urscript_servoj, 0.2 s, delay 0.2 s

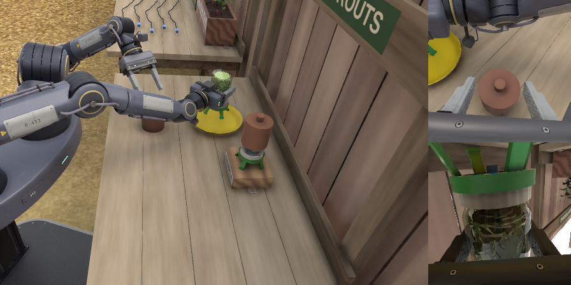R joints -52 100 -18 31 147 31 -144, 530 492 146, 36 93 0, -93 36 0, 70. L joints 116 97 126 128 108 -81 -26, 308 372 136, 63 -42 -66, -55 -83 0, 67. Torso joints 516. Camera 694 -566 764, -12 76 -63, 96 25 12
servoj([-0.9117, 1.7531, -0.3167, 0.5358, 2.5621, 0.5446, -2.5217]) # right
rq_move(93) # right
servoj([2.0309, 1.6887, 2.1921, 2.2383, 1.8846, -1.4215, -0.4519]) # left
rq_move(99) # left
set_torso([0.516])

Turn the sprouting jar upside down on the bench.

servoj([-0.9060, 1.7722, -0.3152, 0.5180, 2.5645, 0.5456, -2.5263]) # right
rq_move(115) # right
servoj([2.0318, 1.6890, 2.1921, 2.2398, 1.8845, -1.4209, -0.4510]) # left
